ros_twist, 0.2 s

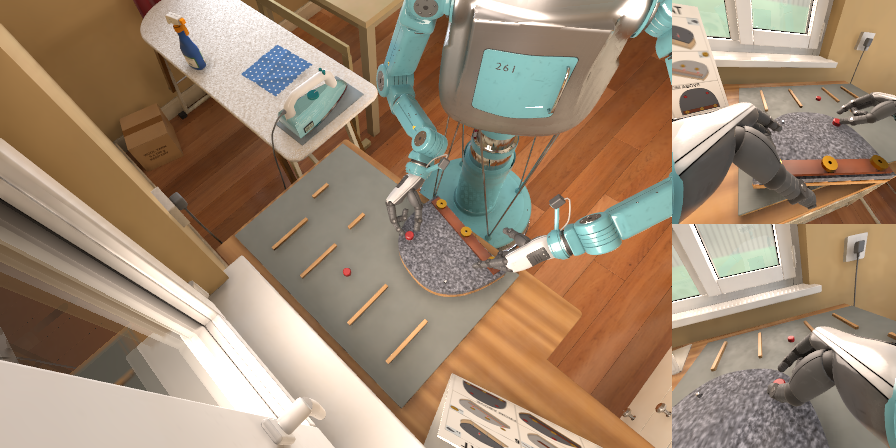R 479 -190 76, 68 40 -62, 50 -86 -1, 12, tips 15 27 124, 15 65 126, 6 44 74. L 501 14 101, -38 -60 -71, -88 46 7, 71, tips 15 13 123, 15 -104 124, 6 -43 74. Base. Camera 967 -115 1043, -42 -24 -88, -29 95 -12

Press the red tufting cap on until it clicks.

right_twist: {linear: {x: -0.001, y: 0.000, z: -0.017}, angular: {x: 0.00, y: 0.00, z: 0.00}}
right_gripper: {position: 0.007}
right_thumb: {thumb_x: 0.000, thumb_y: 0.008, thumb_z: 0.000}
right_index: {index_x: 0.000, index_y: -0.016, index_z: 0.000}
right_middle: {middle_x: 0.000, middle_y: 0.000, middle_z: 0.000}
left_twist: {linear: {x: 0.000, y: 0.000, z: 0.000}, angular: {x: 0.00, y: 0.00, z: 0.00}}
left_gripper: {position: 0.072}
left_thumb: {thumb_x: 0.000, thumb_y: 0.000, thumb_z: 0.000}
left_index: {index_x: 0.000, index_y: 0.000, index_z: 0.000}
left_middle: {middle_x: 0.000, middle_y: 0.000, middle_z: 0.000}
cmd_vel: {linear: {x: 0.000, y: 0.000}, angular: {z: 0.00}}
